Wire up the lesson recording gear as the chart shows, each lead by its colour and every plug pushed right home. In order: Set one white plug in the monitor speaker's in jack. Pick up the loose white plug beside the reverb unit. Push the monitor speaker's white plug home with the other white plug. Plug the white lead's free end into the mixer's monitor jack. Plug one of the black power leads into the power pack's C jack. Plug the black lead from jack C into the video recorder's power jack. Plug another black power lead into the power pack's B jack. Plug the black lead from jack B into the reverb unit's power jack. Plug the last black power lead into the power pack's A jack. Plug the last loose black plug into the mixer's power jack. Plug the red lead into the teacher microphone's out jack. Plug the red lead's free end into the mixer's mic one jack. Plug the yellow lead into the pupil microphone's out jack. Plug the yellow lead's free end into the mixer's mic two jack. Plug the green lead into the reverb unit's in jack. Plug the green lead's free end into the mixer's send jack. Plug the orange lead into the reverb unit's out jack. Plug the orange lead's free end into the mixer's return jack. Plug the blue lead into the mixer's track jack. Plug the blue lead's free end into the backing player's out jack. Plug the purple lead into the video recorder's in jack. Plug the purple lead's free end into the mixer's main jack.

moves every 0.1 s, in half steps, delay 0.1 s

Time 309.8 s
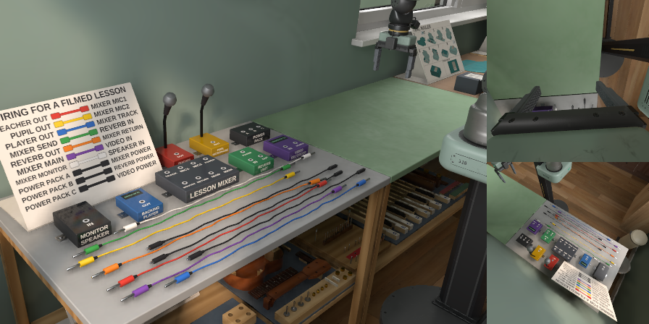C526 R627607648500600500568500427110e661495583

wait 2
B501500498
R498500500500498500500 B502500496
B503500494
R496500502500496500500 B505500492
R496500502500496500500 B506500491
R494500500500496500500 B506500489
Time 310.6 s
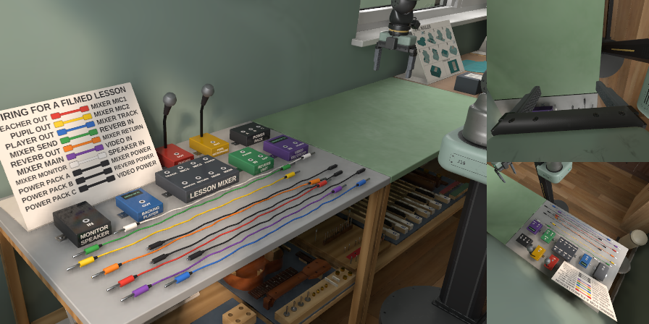C526 R628607648500600500569500427110e660495583

R496500502500494500500 B507500487
R494500504500494500500 B508500486
R492500502500494500500 B509500484
R492500502500494500500 B510501483
R492500504500494500500 B511501482
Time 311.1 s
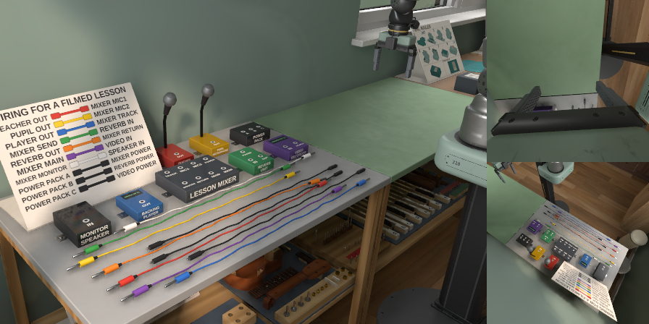C526 R628607648500600500568500427110e658495581

R492500504500492500500 B511501481
R490500505500492500500 B511501479
R490500503500492500500 B512501478
R486500505500490500500 B513502478
R486500503500490500500 B513502477
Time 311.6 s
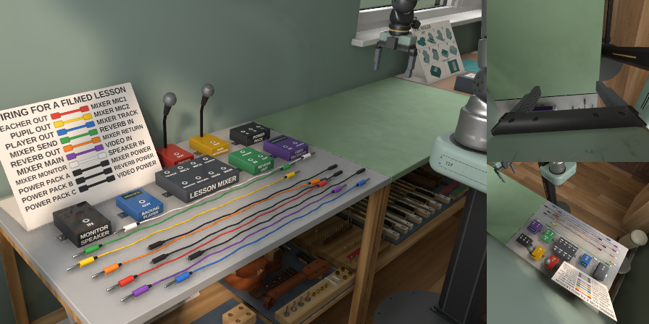C526 R628607648500600500568500427110e655496579

R482500499500492500500 B511501476
R474500495500492500500 B505501476
R471500488500490500500 B500501477
R471500486500490500500 B499499477
R467500488500490500500 B500499476
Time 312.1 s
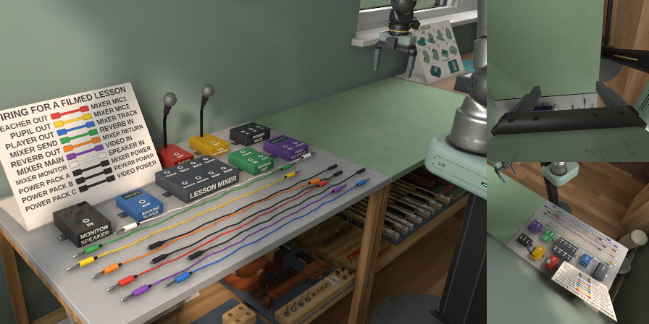C526 R628607648500600500568500427110e654496579

R467500488500492500500 B500501476
R471500486500492500500 B500500477
R469500488500492500500 B500499478
R468500490500492500500 B500500479
R475498489500492500500 B500501479
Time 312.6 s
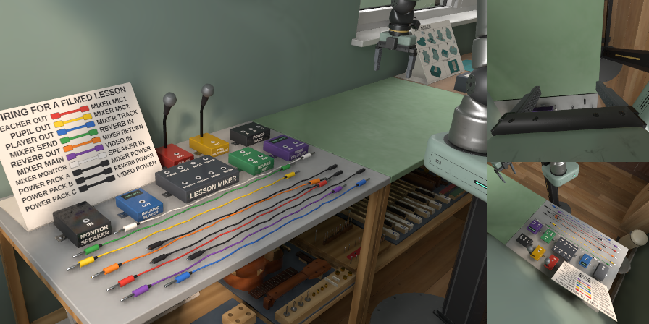C526 R628607648500600500568500426110e654496579

R472502491500492500500 B500500480
R472502491500492500500 B500499482
R476500491500494500500 B500500483
R480498491500494500500 B500501484
R480500493500494500500 B500500485
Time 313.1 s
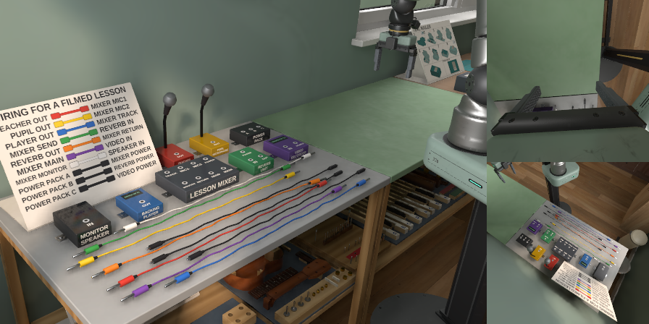C526 R629607648500600500568500426110e655496579

R482502493500494500500 B500500487
R484502495 B500500489
R488498493500498502500 B501500491
R488500497500496500500 B500500493
R492500496 B500500494
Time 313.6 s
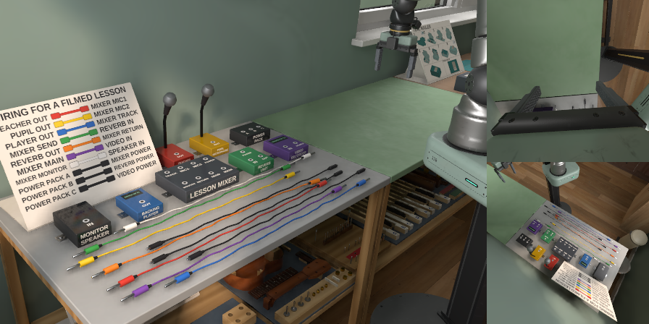C526 R629607648500600500567500426110e655496580

R494500500 B500500496
hold
hold
R500500500
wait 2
R488500491500502500460
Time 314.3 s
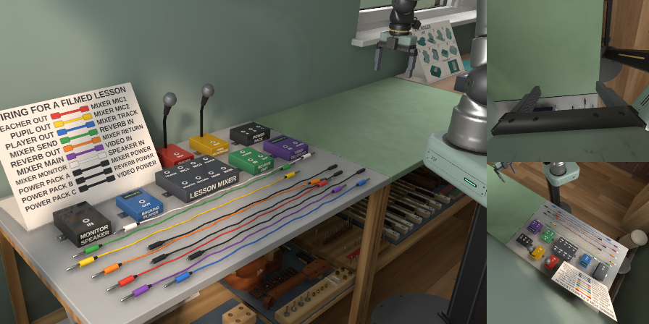C526 R628607648500600500567500426110e655496580

R475500483498506498460
R458500468494514496460
R442500457492522494460
R431500448488530491460
R427500444487536489478
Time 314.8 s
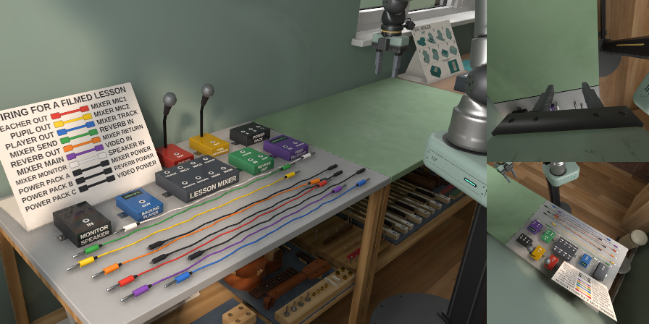C526 R618607640504600495557494418030e649495579

R427500444485540489500
R427498444485540489500
R425500444485540489500
R425500444485540489500
R425500444485540489500
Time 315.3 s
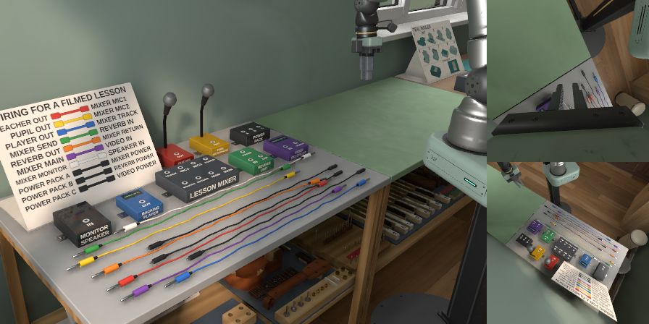C526 R597607624510597479521477405018e640498582

R425498444485540489500e471516519
R425498444485540489500
R425498444485540489500
R423498444485540489500
R423500444485540489500
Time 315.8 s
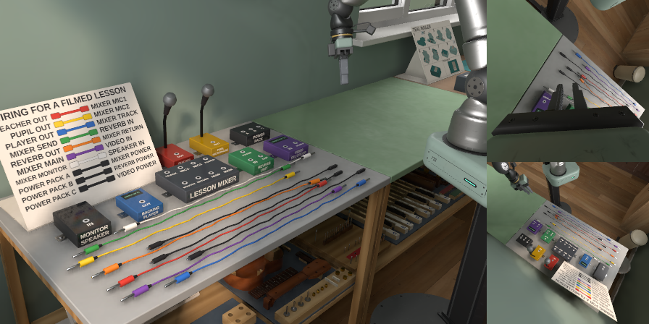C526 R576606609509592462481464409018e630503586

R423498444485542489500
R423498444485542489500
R423498446484540491500
R423498446484540491500
R423498444487540489500
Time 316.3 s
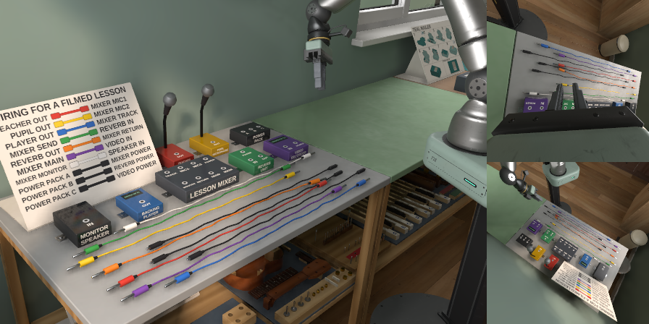C526 R555606593501585447445456429018e620507587

R421498446487540489500e470516504
R421498446485540489500
R421498448484540491500
R421500446484540491500
R421498448487540489500
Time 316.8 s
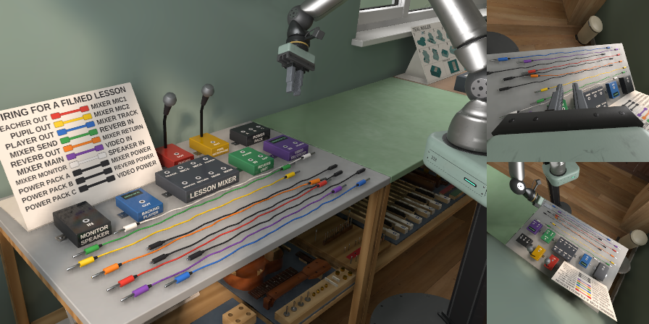C526 R533605577487577438419456462018e611512586

R421498450487540489500
R421498450484540491500
R421498450484542491500
R421500450487542489500
R421498450487540489500
